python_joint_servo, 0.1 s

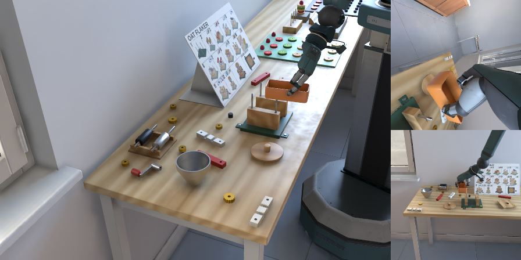R joints 6 34 124 -25 -42, 590 -63 199, 24 -43 -87, 89 45 2, 36, tips 15 11 124, 15 81 125, 6 45 63. Torso joints 756. Base. Camera 1649 599 849, -58 -60 -54, -70 71 -5
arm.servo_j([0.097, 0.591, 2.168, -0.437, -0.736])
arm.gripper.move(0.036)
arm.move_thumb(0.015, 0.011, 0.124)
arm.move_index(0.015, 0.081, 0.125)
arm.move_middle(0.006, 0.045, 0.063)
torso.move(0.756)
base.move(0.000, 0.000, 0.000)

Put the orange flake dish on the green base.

arm.servo_j([0.141, 0.473, 2.316, -0.447, -0.707])
arm.gripper.move(0.021)
arm.move_thumb(0.015, 0.028, 0.122)
arm.move_index(0.017, 0.064, 0.123)
